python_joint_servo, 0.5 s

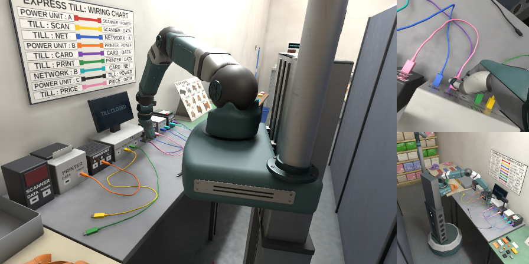R joints 49 68 71 36 161, 487 -493 857, 58 -36 -74, -65 34 -68, 0, tips 47 47 118, 19 50 121, 5 37 70. Torso joints 752. Base. Camera 59 585 1343, 13 -93 -36, -99 -15 5
arm.servo_j([0.853, 1.186, 1.232, 0.620, 2.805])
arm.gripper.move(0.000)
arm.move_thumb(0.047, 0.047, 0.118)
arm.move_index(0.019, 0.050, 0.121)
arm.move_middle(0.005, 0.037, 0.070)
torso.move(0.752)
base.move(0.000, 0.000, 0.000)

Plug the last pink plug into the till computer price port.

arm.servo_j([0.854, 1.205, 1.213, 0.621, 2.803])
arm.move_thumb(0.043, 0.047, 0.119)
arm.move_index(0.020, 0.049, 0.121)
